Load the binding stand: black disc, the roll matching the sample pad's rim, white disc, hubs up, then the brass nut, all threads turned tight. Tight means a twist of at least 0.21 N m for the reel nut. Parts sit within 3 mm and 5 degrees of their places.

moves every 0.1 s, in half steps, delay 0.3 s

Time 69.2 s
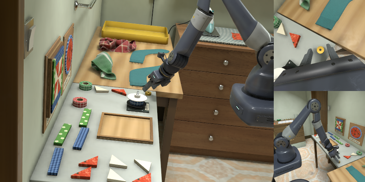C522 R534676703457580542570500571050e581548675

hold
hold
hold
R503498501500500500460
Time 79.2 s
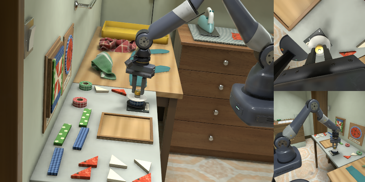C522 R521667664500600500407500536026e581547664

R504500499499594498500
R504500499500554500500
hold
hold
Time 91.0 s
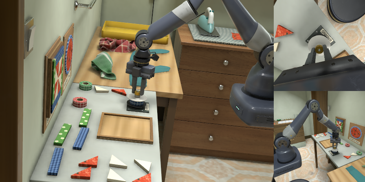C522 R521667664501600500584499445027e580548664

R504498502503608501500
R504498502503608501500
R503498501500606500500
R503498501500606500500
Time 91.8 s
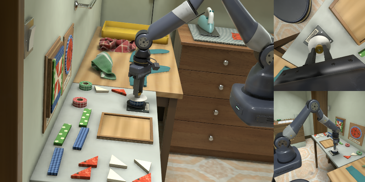C522 R521667664501600500449500414027e580548664

R504498499502606499500
R504498499502606499500
R504498499502606499500
R504498499502606499500
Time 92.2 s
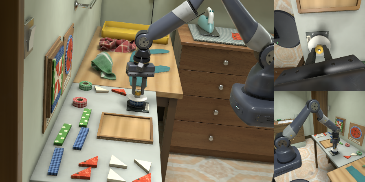C522 R521667664501600499401500487027e580548664

R504498499500608500500
R504498499500606500500
R503498501500606500500
R503498501500594500500
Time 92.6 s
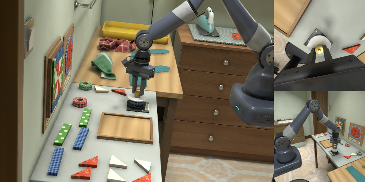C522 R521667664500600500422500563027e580548664

R503498501500554500500
hold
hold
R503498501500500500511
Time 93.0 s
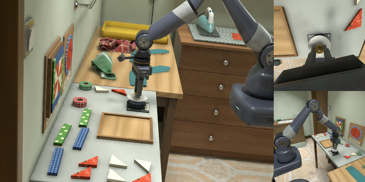C522 R521668664500600500482500598027e580548664

hold
hold
hold
R503500501500498500500
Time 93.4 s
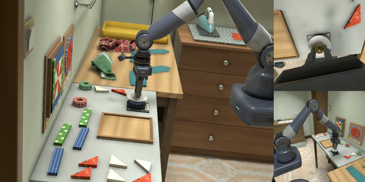C522 R521668664500600500485500599033e580548664

R503498501500468500500
R503498501500424500500
R500498500500398500500
R500500500500394500500
R501498502500394500500
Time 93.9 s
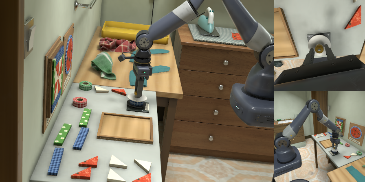C522 R521668664500600500482500598038e580548664

R503498501499392498500
R503498501499392498500
R501498502498394501500
R501498502498396501500
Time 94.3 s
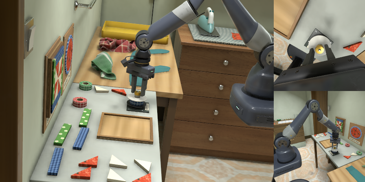C522 R521668664501600500420500560038e580548663

R501498502500396500500
R503500501500392500500
R503500501499392498500
R500498500499394498500
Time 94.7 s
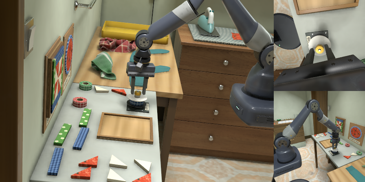C522 R521667664501600500403501474038e580548664

R500498500498394501500
R503498501498392501500
R503498501500394500500
R501498502500394500500
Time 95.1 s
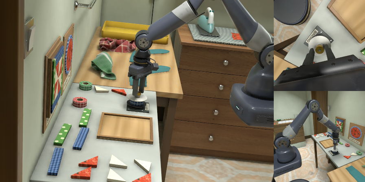C522 R521668664501600500444501417038e580548664

R500498500500394500500
R501498502500392500500
R503500501500392500500
R503500501498394501500
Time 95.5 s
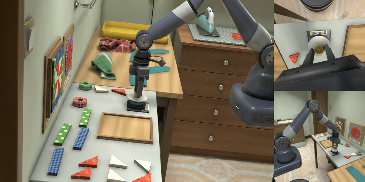C522 R521667664501600500531500405038e580548663

R502498499497394499500
R501498502500394500500
R501498502500396500500
R502498499500426500500
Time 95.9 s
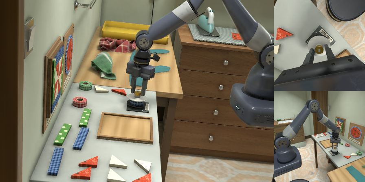C522 R521668664501600500586500449038e580548664

R502498499500470500500
hold
hold
R501500502498500501462
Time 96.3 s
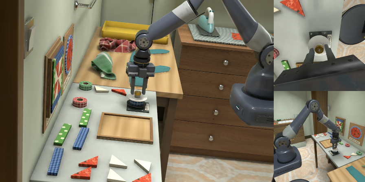C522 R521667664501600500596499527038e580548663

hold
R503498501
R503498501
hold
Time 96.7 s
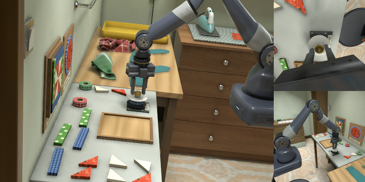C522 R521668664501600500596500530037e580548664

hold
R503498501500512500500
R503498501502552499500
R503498501502588499500
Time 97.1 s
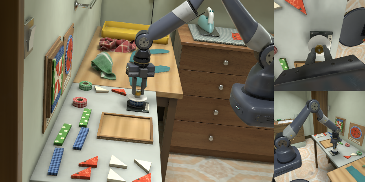C522 R521668664500600499596500530027e580548664

R503498501500602500500
R503498501500602500500
R503498501502602499500
R503498501502602499500
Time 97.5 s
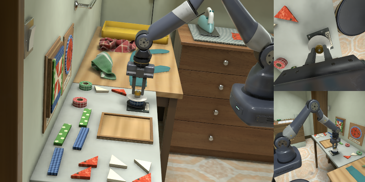C522 R521668664500600500600500494027e580548664

R503498501502602499500
R503498501500602500500
R503498501500602500500
R503498501502602499500
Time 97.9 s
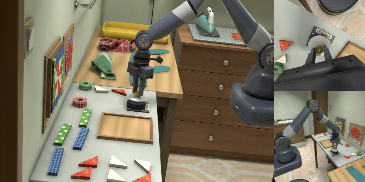C522 R521668664501600500559500419027e580548664

R503498501502602499500
R504498502502604499500
R504498502502602499500
R504498502502602499500
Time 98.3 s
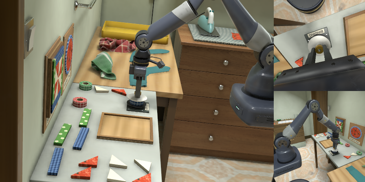C522 R521668664501600500485500401027e580548664

R503498501502600499500
R503498501502602499500
R504498499502604499500
R504498499502604499500
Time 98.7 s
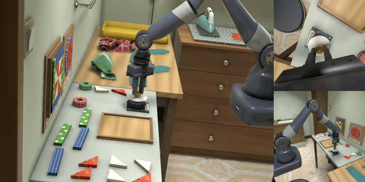C522 R521668664501600499426500432027e580548664

R504498499502602499500
R504498499502590499500
R504498499501552497500
R503498501499518498500
